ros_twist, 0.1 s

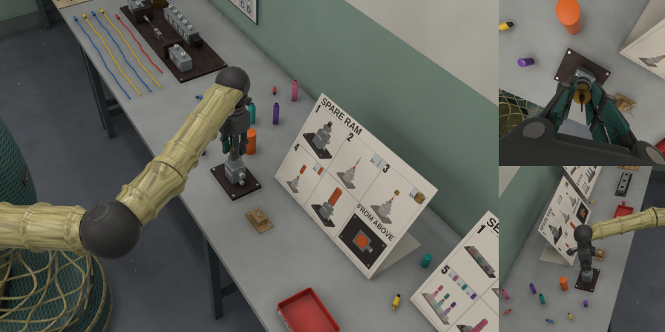R 808 -57 135, -1 0 -100, 56 -83 0, 25. Base. Camera 701 -1033 1130, 10 67 -74, 99 -15 0

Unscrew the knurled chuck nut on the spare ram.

twist: {linear: {x: 0.001, y: 0.004, z: 0.005}, angular: {x: 0.00, y: 0.00, z: -0.12}}
gripper: {position: 0.038}
cmd_vel: {linear: {x: 0.000, y: 0.000}, angular: {z: 0.00}}
